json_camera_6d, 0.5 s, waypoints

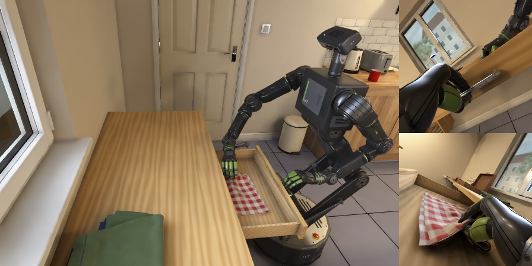R 177 222 1300, 5 98 -19, -14 -18 -97, 0, tips 12 46 122, 24 54 125, 4 59 126, -13 51 122, -28 53 109. L 437 258 1278, -80 57 21, 59 64 49, 6, tips 15 -38 123, 19 -58 124, 5 -59 123, -13 -59 122, -28 -58 109. Base. Camera 1574, 5 -86 -51
{"right": {"position": [0.177, 0.222, 1.300], "rotation": [0.989, -0.078, -0.123, -0.135, -0.179, -0.975], "gripper": 0.000, "thumb": [0.012, 0.046, 0.122], "index": [0.024, 0.054, 0.125], "middle": [0.004, 0.059, 0.126], "ring": [-0.013, 0.051, 0.122], "little": [-0.028, 0.053, 0.109]}, "left": {"position": [0.437, 0.258, 1.278], "rotation": [-0.142, -0.513, 0.847, 0.588, 0.645, 0.489], "gripper": 0.006, "thumb": [0.015, -0.038, 0.123], "index": [0.019, -0.058, 0.124], "middle": [0.005, -0.059, 0.123], "ring": [-0.013, -0.059, 0.122], "little": [-0.028, -0.058, 0.109]}, "base": [0.000, 0.000, 0.000]}

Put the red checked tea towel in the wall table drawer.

{"right": {"position": [0.177, 0.222, 1.300], "rotation": [0.989, -0.078, -0.122, -0.134, -0.178, -0.975], "gripper": 0.015, "thumb": [0.016, 0.030, 0.125], "index": [0.020, 0.063, 0.125], "middle": [0.005, 0.062, 0.125], "ring": [-0.013, 0.062, 0.122], "little": [-0.028, 0.064, 0.109]}, "left": {"position": [0.437, 0.258, 1.277], "rotation": [-0.143, -0.515, 0.845, 0.587, 0.644, 0.491], "gripper": 0.000, "thumb": [0.019, -0.067, 0.108], "index": [0.019, -0.038, 0.115], "middle": [0.005, -0.048, 0.118], "ring": [-0.011, -0.055, 0.120], "little": [-0.027, -0.059, 0.109]}, "base": [0.000, 0.000, 0.000]}
